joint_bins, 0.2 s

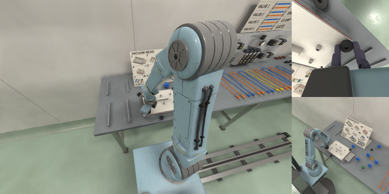R joints -10 14 2 138 -10 33 136, 373 67 78, 0 0 -100, -75 66 0, 29. Torso joints 500. Base. Camera 16 168 625, 65 -14 -75, -21 -98 0

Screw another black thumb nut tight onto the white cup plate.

116 127 113 130 136 127 181 74 128 128 128 128
